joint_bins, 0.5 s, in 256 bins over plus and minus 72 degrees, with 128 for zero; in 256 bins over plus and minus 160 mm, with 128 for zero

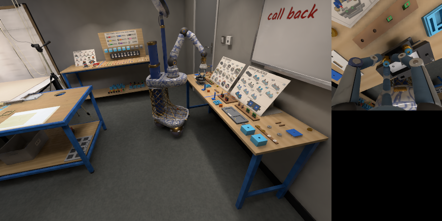R joints -45 25 -41 125 28 39 115, 421 64 801, 0 1 -100, -65 -76 -1, 27, tips 0 -21 146, 18 11 147, -19 11 146. Torso joints 430. Base. Camera 429 -1674 1392, -25 81 -53, 97 24 -9

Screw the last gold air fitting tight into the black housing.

149 122 153 128 110 124 40 49 128 128 128 128 128 128 128 128 128 128 128 128 128
